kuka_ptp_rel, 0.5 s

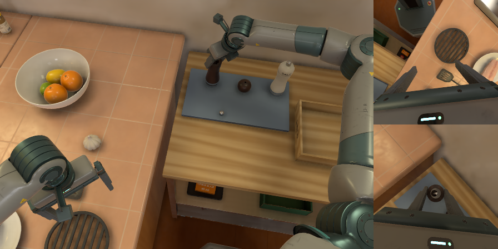R joints 103 55 -110 91 -98 62 42, 741 -420 138, 41 -2 -91, -6 -100 0, 53. L joints 105 45 -84 122 -72 98 -101, 482 200 258, 0 0 -100, 0 100 0, 128. Torso joints 679. Base. Camera 183 100 988, 40 -28 -87, -56 -83 1

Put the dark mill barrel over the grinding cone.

R: PTP_REL {A1 -0.22, A2 -0.09, A3 -0.08, A4 0.06, A5 -0.40, A6 -0.07, A7 0.79}
R: GRIP(71.5)
L: PTP_REL {A1 -0.01, A2 -0.04, A3 -0.01, A4 -0.08, A5 -0.01, A6 0.01, A7 -0.04}
